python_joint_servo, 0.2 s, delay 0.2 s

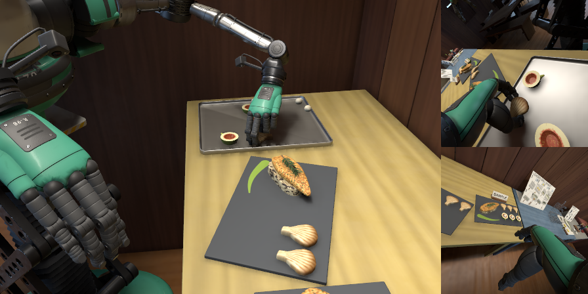R joints 84 63 -65 128 62 -87 61, 466 -183 226, 0 0 -100, 100 0 0, 96, tips 15 -12 123, 21 106 124, 4 106 125, -13 107 122, -28 104 102. L joints 54 85 -68 88 127 -69 -95, 393 415 20, 0 0 -100, -10 99 0, 40, tips 15 -21 124, 24 -76 125, 6 -75 125, -10 -41 61, -21 -40 55. Torso joints 258. Base. Camera 773 -359 504, -47 72 -51, 85 52 -4
right.servo_j([1.471, 1.104, -1.135, 2.234, 1.077, -1.517, 1.061])
right.gripper.move(0.096)
right.move_thumb(0.015, -0.012, 0.123)
right.move_index(0.021, 0.106, 0.124)
right.move_middle(0.004, 0.106, 0.125)
right.move_ring(-0.013, 0.107, 0.122)
right.move_little(-0.028, 0.104, 0.102)
left.servo_j([0.947, 1.480, -1.189, 1.541, 2.211, -1.198, -1.666])
left.gripper.move(0.040)
left.move_thumb(0.015, -0.021, 0.124)
left.move_index(0.024, -0.076, 0.125)
left.move_middle(0.006, -0.075, 0.125)
left.move_ring(-0.010, -0.041, 0.061)
left.move_little(-0.021, -0.040, 0.055)
torso.move(0.258)
base.move(0.000, 0.000, 0.000)

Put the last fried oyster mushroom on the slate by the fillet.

right.servo_j([1.471, 1.103, -1.135, 2.232, 1.077, -1.517, 1.060])
left.servo_j([1.005, 1.560, -1.111, 1.668, 2.197, -1.181, -1.408])
left.gripper.move(0.024)
left.move_thumb(0.016, -0.030, 0.122)
left.move_index(0.023, -0.070, 0.124)
left.move_middle(0.006, -0.070, 0.124)
left.move_ring(-0.010, -0.041, 0.057)
left.move_little(-0.021, -0.041, 0.052)
